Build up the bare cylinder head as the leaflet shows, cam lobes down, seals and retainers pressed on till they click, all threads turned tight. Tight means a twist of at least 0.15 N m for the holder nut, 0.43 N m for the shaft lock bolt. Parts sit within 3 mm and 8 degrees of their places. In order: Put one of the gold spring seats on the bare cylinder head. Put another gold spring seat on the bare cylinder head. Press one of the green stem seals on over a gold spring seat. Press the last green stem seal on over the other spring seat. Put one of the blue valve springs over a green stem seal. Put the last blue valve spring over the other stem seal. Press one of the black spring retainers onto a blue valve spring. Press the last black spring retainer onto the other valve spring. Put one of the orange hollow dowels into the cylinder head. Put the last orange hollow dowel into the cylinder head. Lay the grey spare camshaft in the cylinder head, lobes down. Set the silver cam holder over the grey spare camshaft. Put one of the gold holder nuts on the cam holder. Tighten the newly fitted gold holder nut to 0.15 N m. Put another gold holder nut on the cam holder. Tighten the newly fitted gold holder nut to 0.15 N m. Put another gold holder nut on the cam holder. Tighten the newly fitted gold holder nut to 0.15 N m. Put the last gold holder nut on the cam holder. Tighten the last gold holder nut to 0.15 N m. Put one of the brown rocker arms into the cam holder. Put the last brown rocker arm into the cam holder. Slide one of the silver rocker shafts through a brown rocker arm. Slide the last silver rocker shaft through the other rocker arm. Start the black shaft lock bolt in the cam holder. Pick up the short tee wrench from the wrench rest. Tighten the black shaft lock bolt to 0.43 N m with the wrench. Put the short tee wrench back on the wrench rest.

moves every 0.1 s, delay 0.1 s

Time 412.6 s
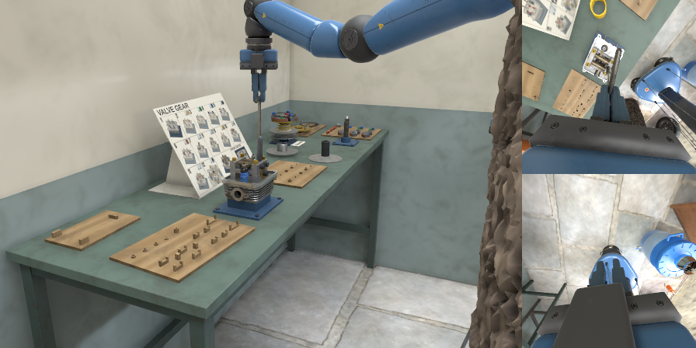C517 R691600608500600500599500488016e684559531 L496544559500600500599500484007e551503503

L500500500500555500500
L500500500500557500500
L500500500500557500500
L500500500501557500500
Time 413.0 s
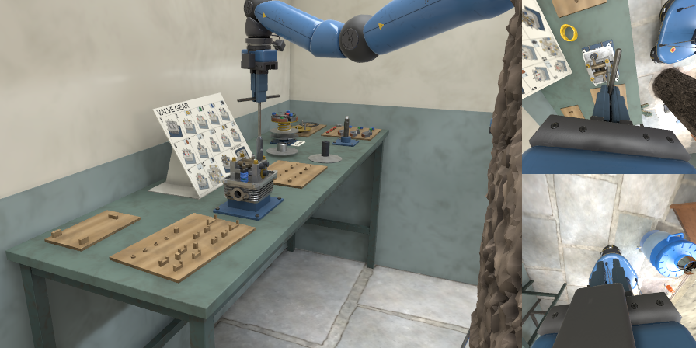C517 R691600608500600500599500488016e684559531 L496544559500600500555500416007e551503504

L500500500501557500500
L500500500500557500500
L501500500500557500500
L501500500500557500500
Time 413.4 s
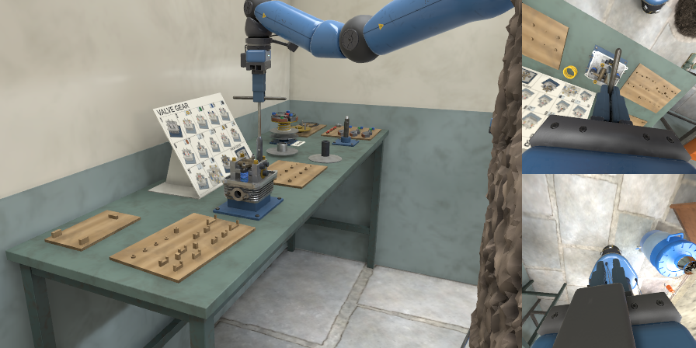C517 R691600608500600500599500488016e684559531 L496544559500600500471500404007e551503503

L500500500500557500500
L500500500500557500500
L500500500500557500500
L500500500500557500500
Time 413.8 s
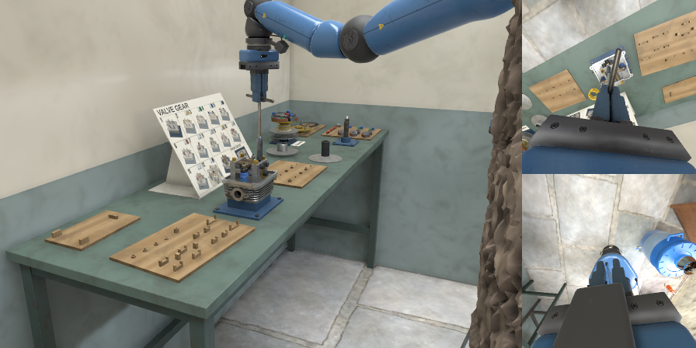C517 R691600608500600500599500488016e684559531 L496544559500600500408500460007e551504503

L500500500500557500500
L500500500500557500500
L500500500500557500500
L500500499500557500500
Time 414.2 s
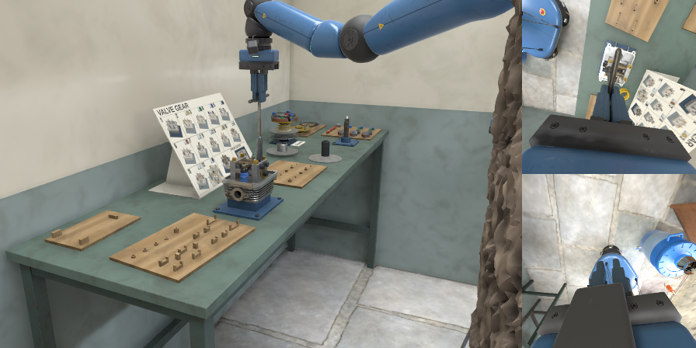C517 R691600608500600500599500488016e684559531 L496544559500600500411500545007e551503504

L500500499500557500500
L500500500500557500500
L500500500500557500500
L500500500500557500500
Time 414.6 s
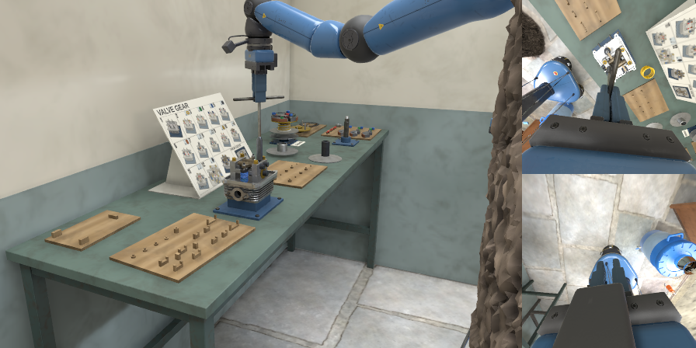C517 R691600608500600500599500488016e684559531 L496544559500600500477500597007e551503503

L500500500500557500500
L500500500500553500500
L500500500500533500500
L500500500500512500500
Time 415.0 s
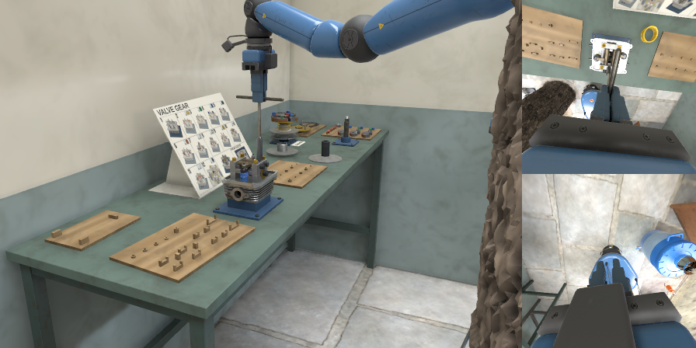C517 R691600608500600500599500488016e684559531 L496544559500600500553500585007e551503504

hold
hold
L500500499500500500518
hold
hold
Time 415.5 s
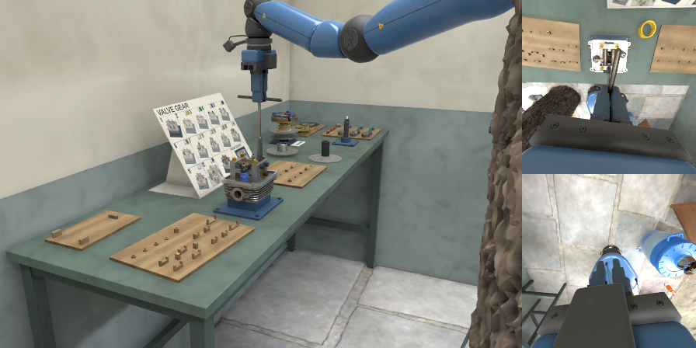C517 R691600608500600500599500488016e684559531 L496544559500600500557500582007e551504503

hold
hold
hold
L500499500
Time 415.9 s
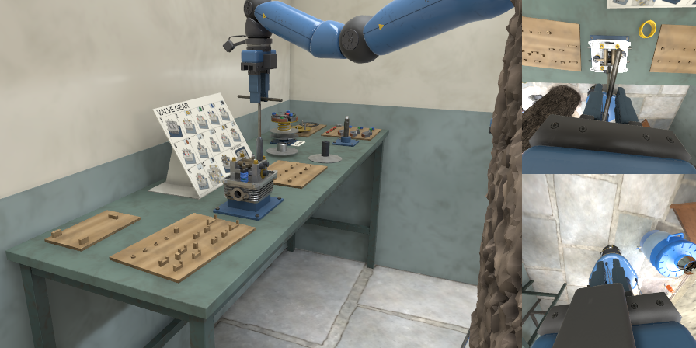C517 R691600608500600500599500488016e684559531 L496544559500600500557500582025e551504503

L500495500
L501491500
L501489500
L500490500500496500500
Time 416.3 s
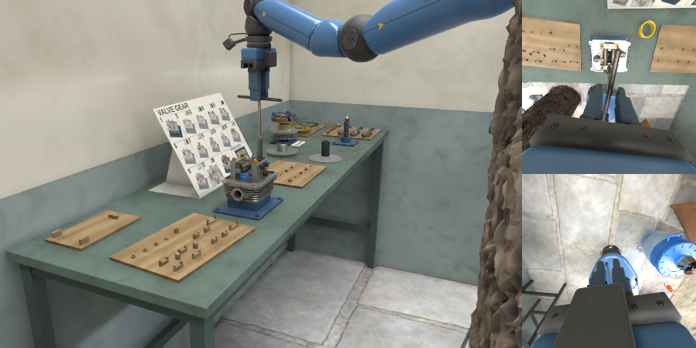C517 R691600608500600500599500488016e684559531 L496542559500600500557500582025e551503504

L500494500500477500500
L500498500500456500500
L500500500500447500500
L500500500500445500500
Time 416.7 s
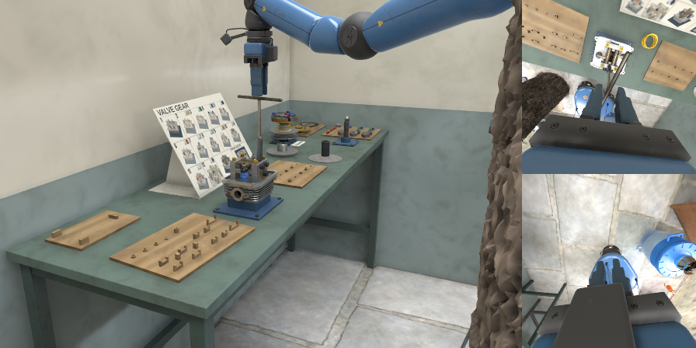C517 R691600608500600500599500488016e684559531 L496540559500600500525500597025e550502504

L500500500500445500500
L500499500500445500500
L500499499500445500500
L500500499500445500500
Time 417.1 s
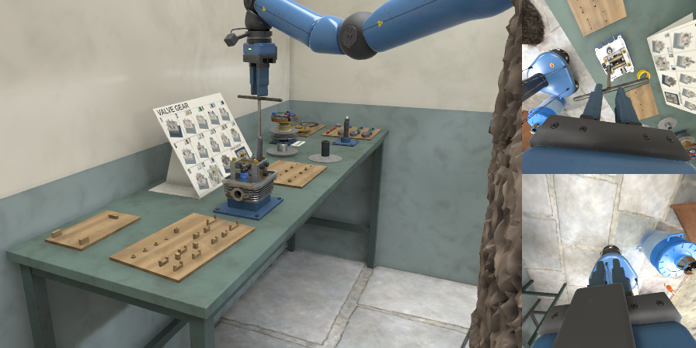C517 R691600608500600500599500488016e684559531 L496540559500600500445500583025e550502504

L500500500500445500500
L500499500500445500500
L501499500500445500500
L501500500500445500500
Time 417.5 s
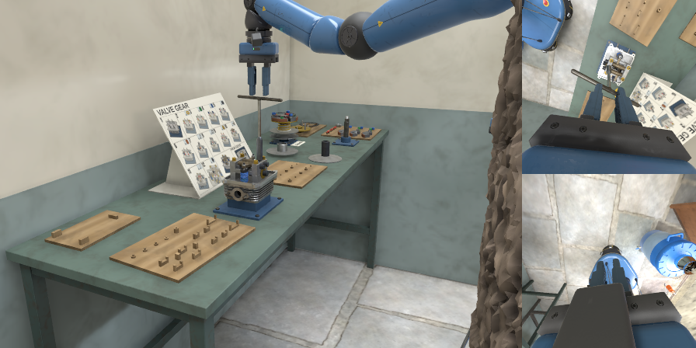C517 R691600608500600500599500488016e684559531 L496540559500600500400500503025e550502504

L500500500500445500500
L500500500500445500500
L500499500500445500500
L500500500500445500500
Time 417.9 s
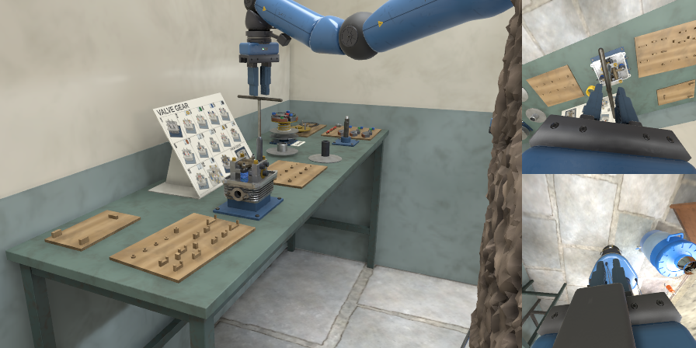C517 R691600608500600500599500488016e684559531 L496540559500600500424500435025e551502504

L500500499501445500500
L500500499501445500500
L500499500500445500500
L500499500500445500500
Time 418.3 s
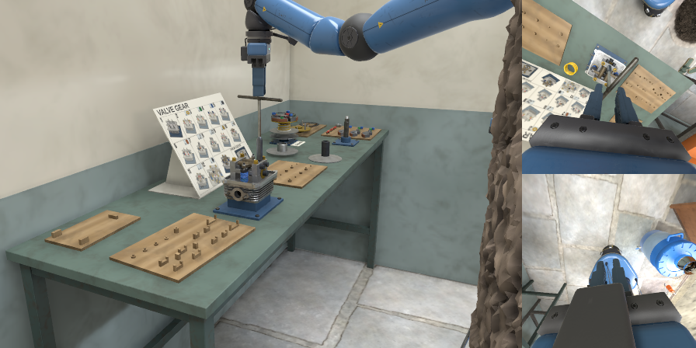C517 R691600608500600500599500488016e684559531 L496540559500600500498500400025e551503504

L500500500500445500500
L500500500500445500500
L500499500500445500500
L501500500501445500500
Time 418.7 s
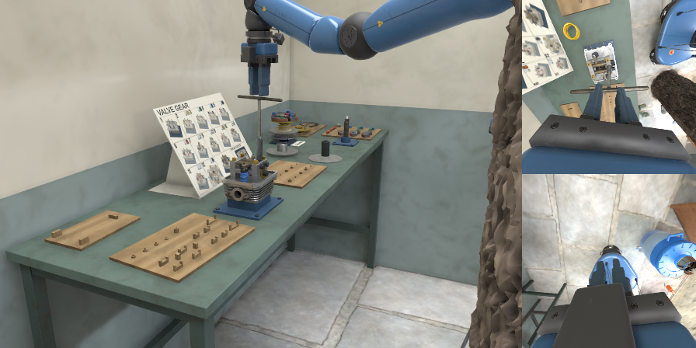C517 R691600608500600500599500488016e684559531 L496540559500600500574500432025e550502504

L501500499501444500500
L500500499500445500500
L500499500500445500500
L500500500500449500500
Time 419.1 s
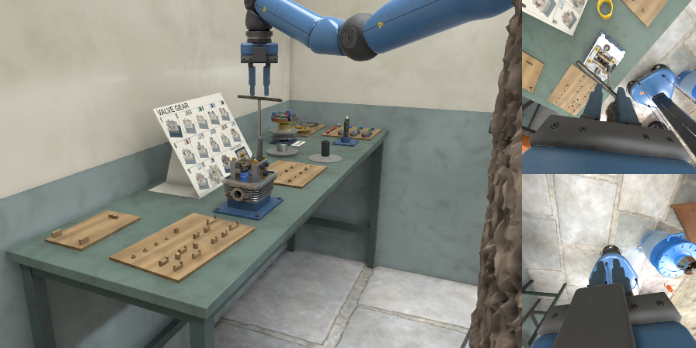C517 R691600608500600500599500488016e684559531 L496540559500600500599500511025e551502504

L500505500500469500500
L500509500500489500500
L500510500
L500508500
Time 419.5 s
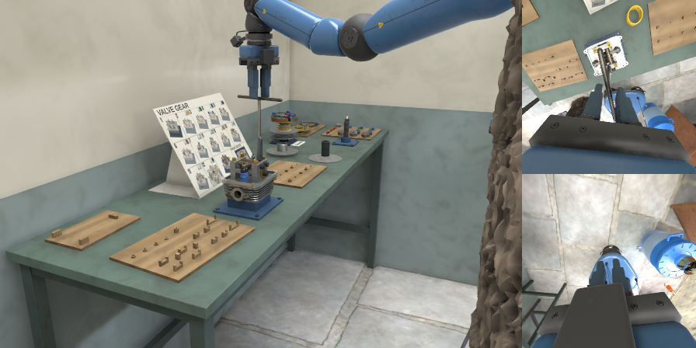C517 R691600608500600500599500488016e684559531 L496542559500600500582500557025e551503504

hold
hold
hold
L501500499500500500474
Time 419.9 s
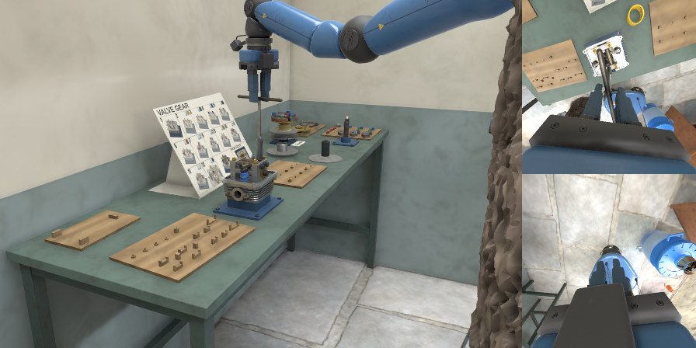C517 R691600608500600500599500488016e684559531 L496544559500600500582500557025e551504503

hold
L500500500
hold
hold
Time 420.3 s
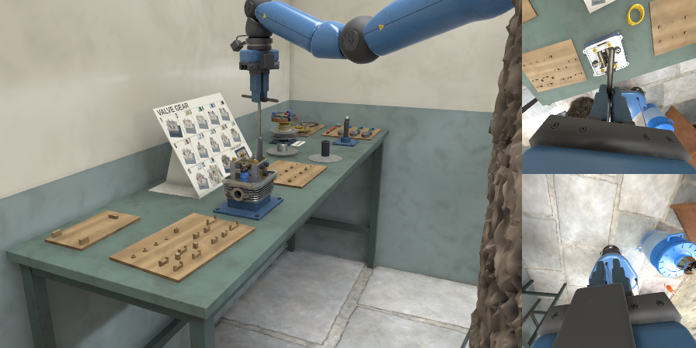C517 R691600608500600500599500488016e684559531 L496544559500600500582500557008e551504503

hold
L500500500500513500500
L500500500500535500500
L500500500500550500500
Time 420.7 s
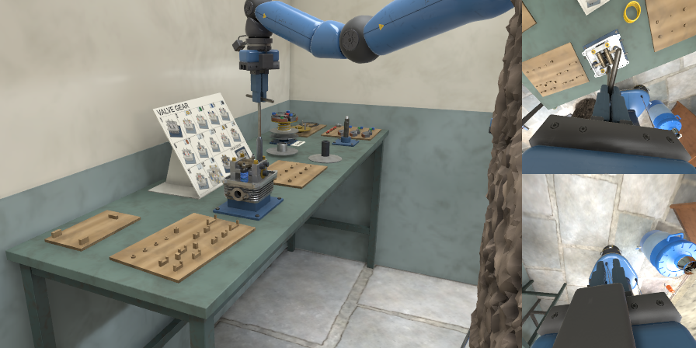C517 R691600608500600500599500488016e684559531 L496544559500600500590500543007e551504503

L500500500500555500500
L500500500500555500500
L500500500500555500500
L500500500500556500500
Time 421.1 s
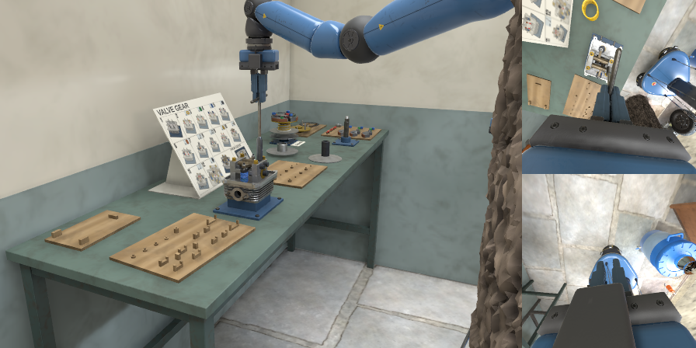C517 R691600608500600500599500488016e684559531 L496544559500600500593500463007e551504503

L500500500500556500500
L500500500500555500500
L500500500500555500500
L501500500500555500500
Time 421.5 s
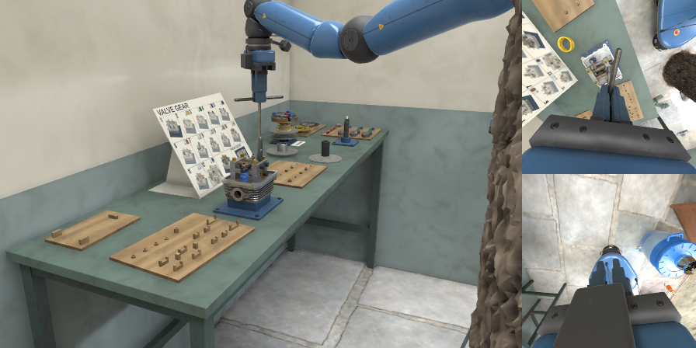C517 R691600608500600500599500488016e684559531 L496544559500600500534500406007e551504503

L501500500500555500500
L501500500500556500500
L500500500500556500500
L500500500500555500500
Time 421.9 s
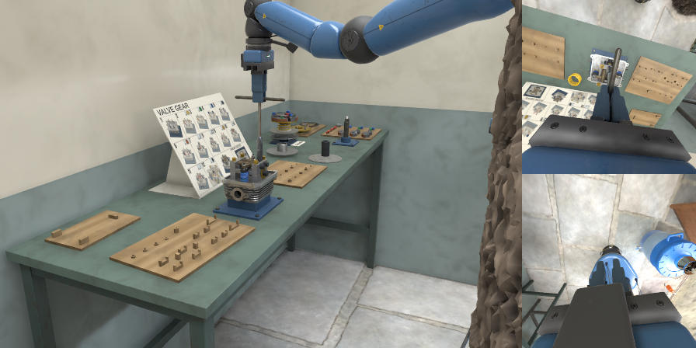C517 R691600608500600500599500488016e684559531 L496544559500600500452500412007e551504503

L500500500500555500500
L500500500500555500500
L500500500500555500500
L500500499500555500500
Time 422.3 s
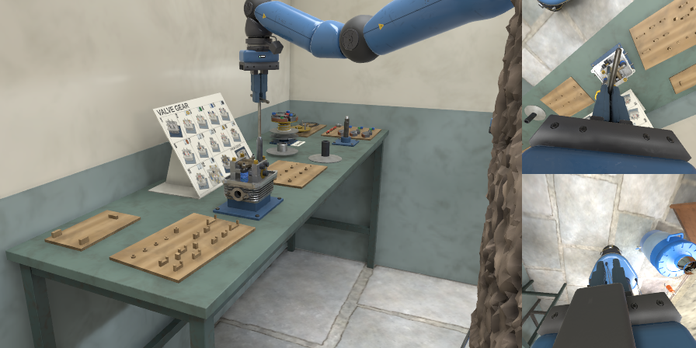C517 R691600608500600500599500488016e684559531 L496544559500600500403500478007e551503503

L500500499500556500500
L500500500500556500500
L500500500500555500500
L500500499500555500500
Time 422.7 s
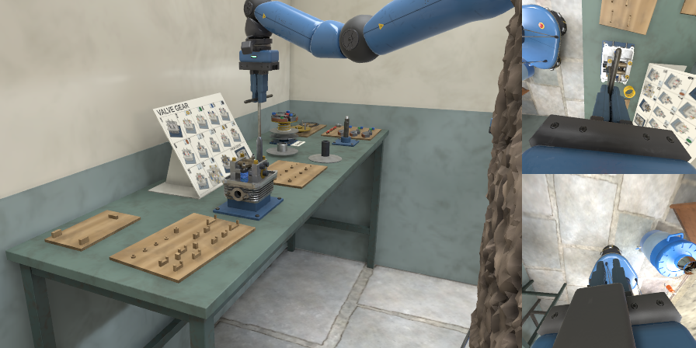C517 R691600608500600500599500488016e684559531 L496544559500600500419500559007e551503503

L500500499500555500500
L500500500500555500500
L500500500500556500500
L500500500500556500500
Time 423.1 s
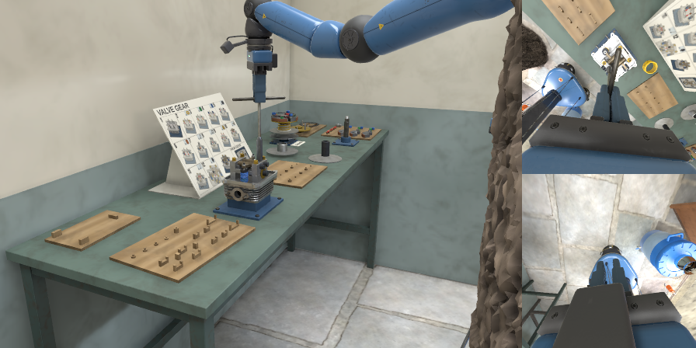C517 R691600608500600500599500488016e684559531 L496544559500600500490500599007e551504503

L500500500500555500500
L500500500500542500500
L500500500500521500500
hold
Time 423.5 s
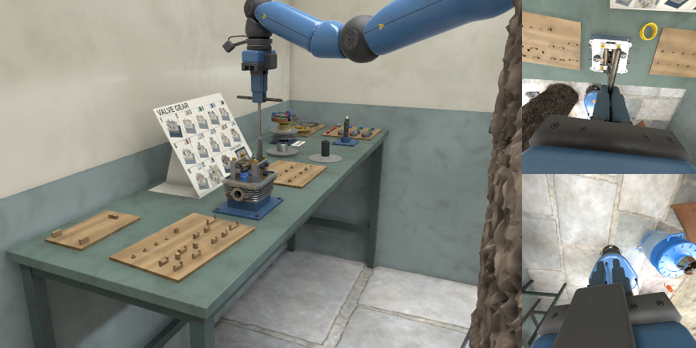C517 R691600608500600500599500488016e684559531 L496544559500600500556500583007e551504504

hold
L500500500500500500518
hold
hold
hold
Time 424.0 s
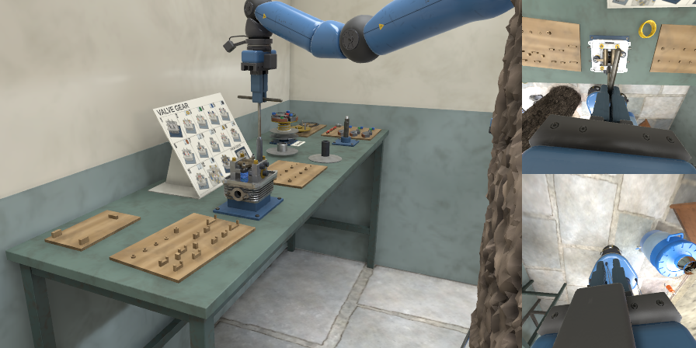C517 R691600608500600500599500488016e684559531 L496545559500600500557500582014e551504504

L500499499
L500495499
L500491500
L500489500
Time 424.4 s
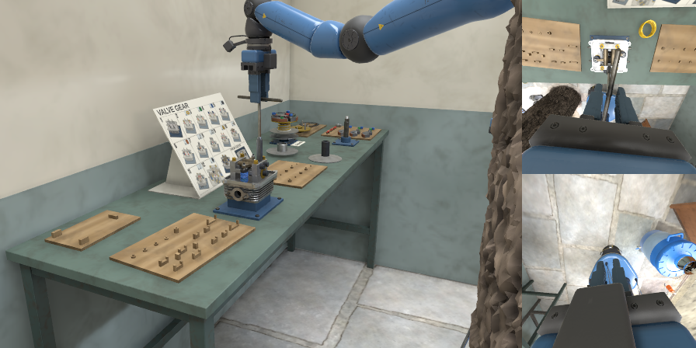C517 R691600608500600500599500488016e684559531 L496544559500600500557500582025e551503504

L501490500500496500500
L500494500500476500500
L500498500501456500500
L500499500501447500500
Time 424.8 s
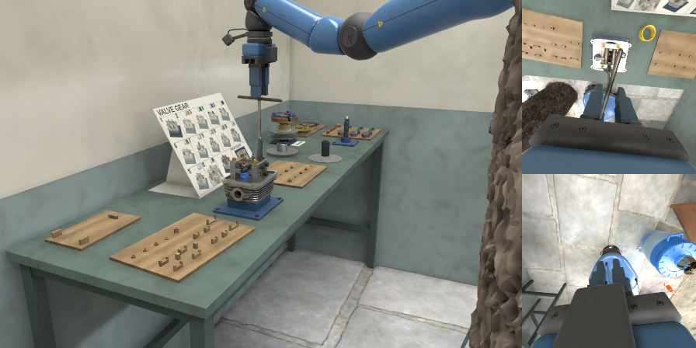C517 R691600608500600500599500488016e684559531 L496540559500600500543500590025e551502504

L500500499500445500500
L500500500500445500500
L500500500500445500500
L500499500500445500500
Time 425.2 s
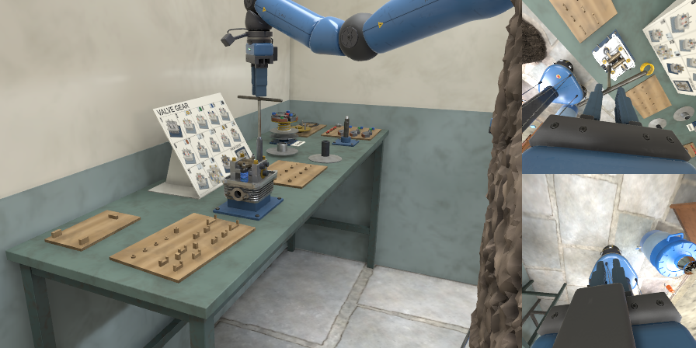C517 R691600608500600500599500488016e684559531 L496540559500600500463499593025e551502504

L500499500500445499500
L501500500500445499500
L500500499500445500500
L500500499500445500500
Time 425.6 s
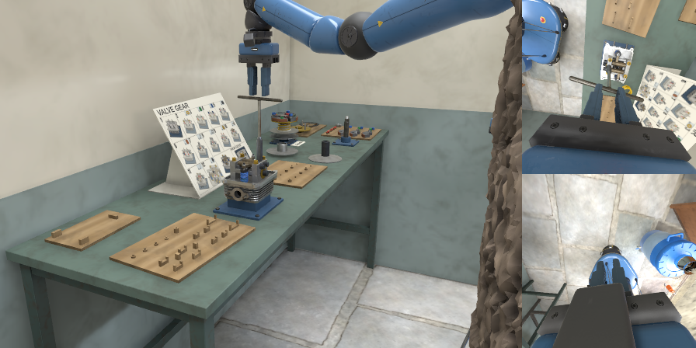C517 R691600608500600500599500488016e684559531 L496540559500600500406500534025e550502504

L500499500500445500500
L500499500500445500500
L501500500500445500500
L501500500500445500500
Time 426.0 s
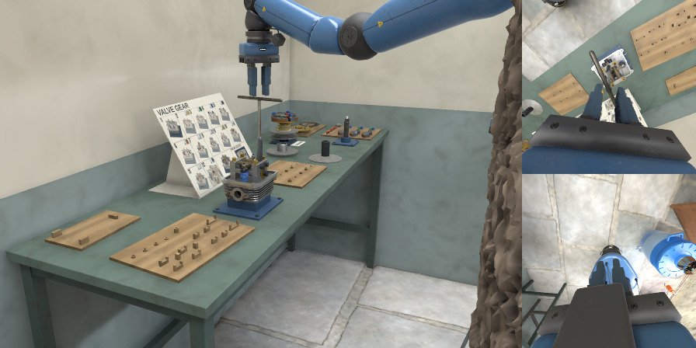C517 R691600608500600500599500488016e684559531 L496540559500600500412500452025e550502504

L500500500500445500500
L500499500500445500500
L500499500500445500500
L500500500501445500500
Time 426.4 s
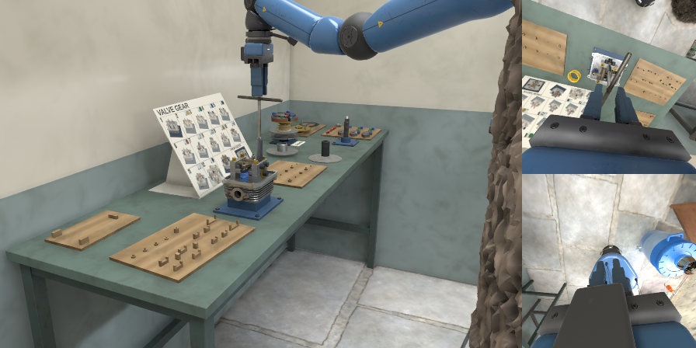C517 R691600608500600500599500488016e684559531 L496540559500600500478500402025e551502504

L500500499501445500500
L500500499500445500500
L500499500500445500500
L500499500500445500500
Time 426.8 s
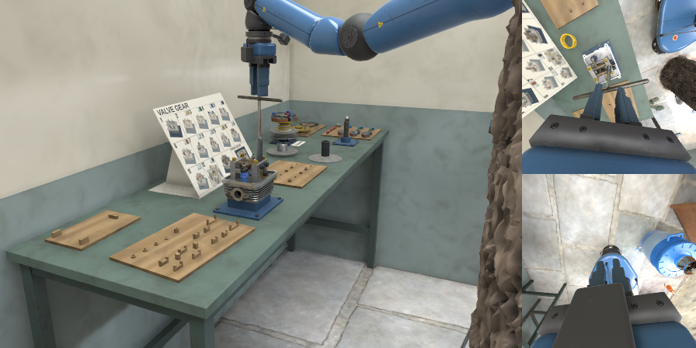C517 R691600608500600500599500488016e684559531 L496540559500600500558500419025e551502504

L500500500500445500500
L500500500500445500500
L500500500500445500500
L500500500501445500500
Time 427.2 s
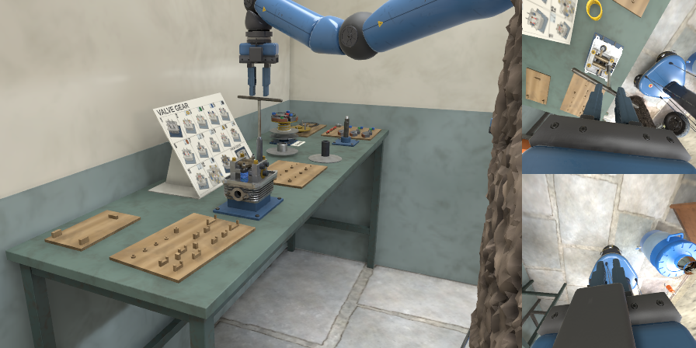C517 R691600608500600500599500488016e684559531 L496540559500600500599500490025e550502504

L501500499501449500500
L501504499500469500500
L500509500500489500500
L500510500
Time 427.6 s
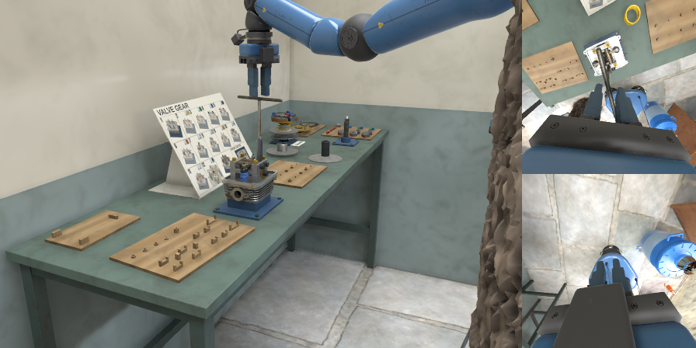C517 R691600608500600500599500488016e684559531 L496541559500600500583500555025e551503504

L500508500
L500505500
hold
hold
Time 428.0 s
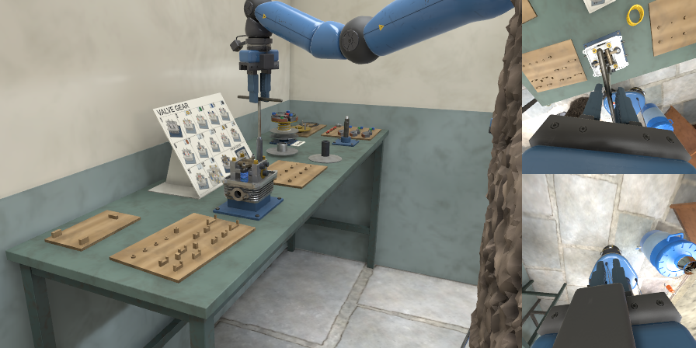C517 R691600608500600500599500488016e684559531 L496544559500600501582500557025e551504503

hold
L500500500500500500474
hold
hold
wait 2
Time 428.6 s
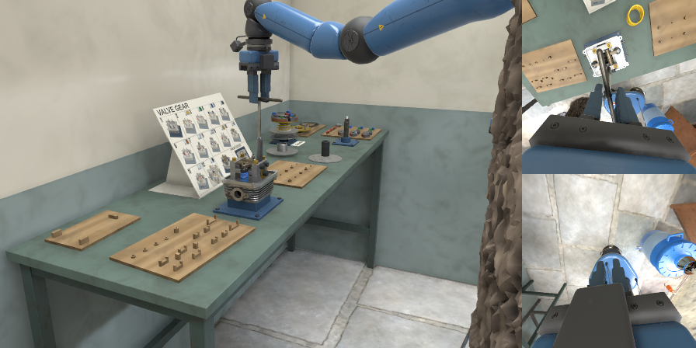C517 R691600608500600500599500488016e684559531 L496545559500600501582500557021e551504503

hold
hold
hold
L500499499500513500500
L500499499500535500500
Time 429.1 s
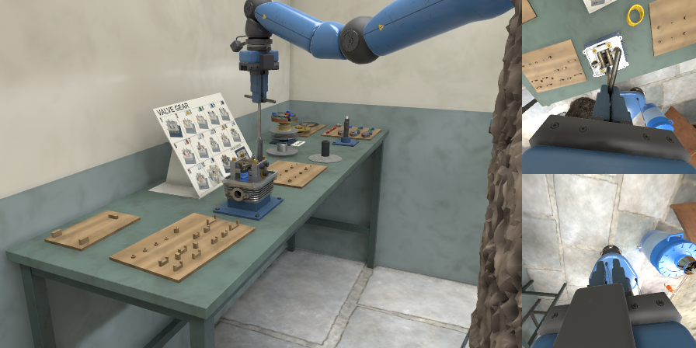C517 R691600608500600500599500488016e684559531 L496545559500600501582500557007e551504503

L501499500499550500500
L501499500499554500500
L500499499500555500500
L500499499500556500500
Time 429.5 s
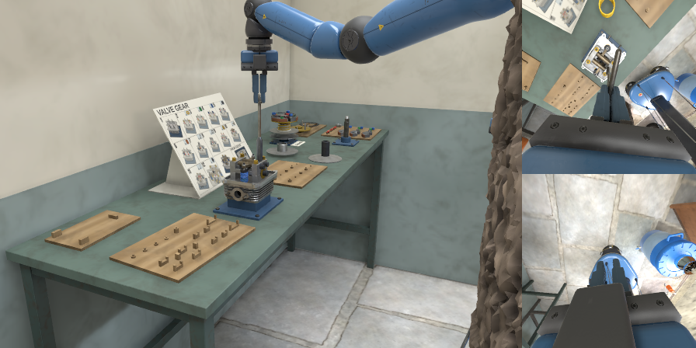C517 R691600608500600500599500488016e684559531 L496545559500600500600500494007e551504503

L500499499500555500500
L500499500500555501500
L500499500500556501500
L500499500500555501500
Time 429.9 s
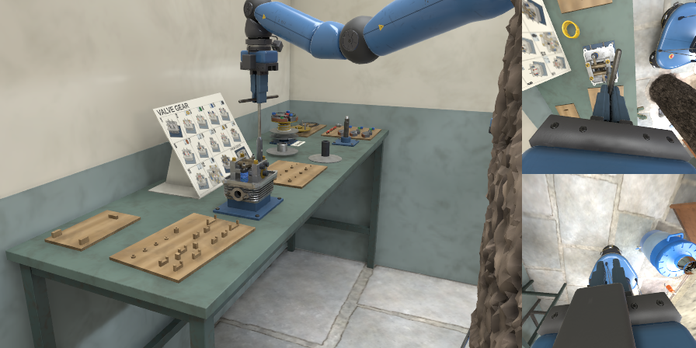C517 R691600608500600500599500488016e684559531 L496545559500600500561500421007e551504503

L500499500500555500500
L500499500500556501500
L500499500500556501500
L500499500500555501500
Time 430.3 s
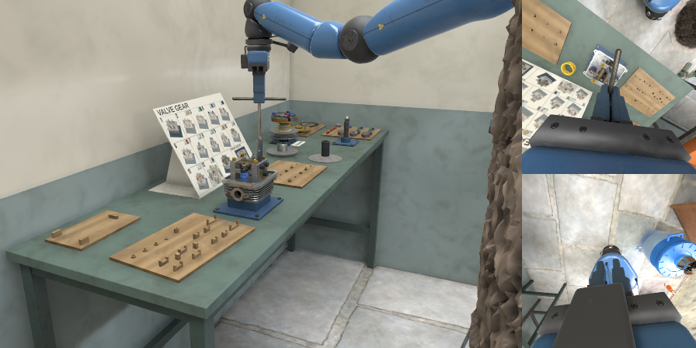C517 R691600608500600500599500488016e684559531 L496545559500600500482500402007e551504503

L500499500500555501500
L500499500500556500500
L500499500500556500500
L500499500501555500500
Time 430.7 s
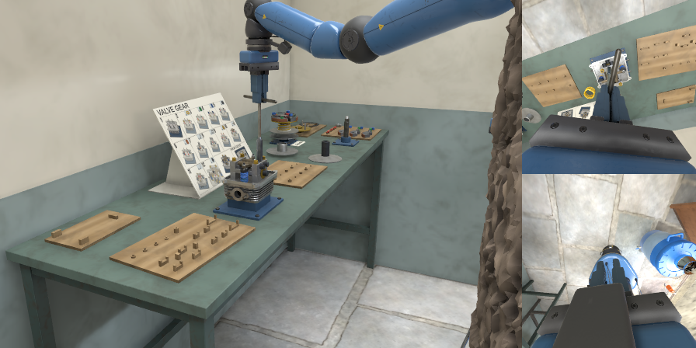C517 R691600608500600500599500488016e684559531 L496545559500600500414500449007e551504503

L500499500501555500500
L500499500501555500500
L501499500501555500500
L501499500501555500500
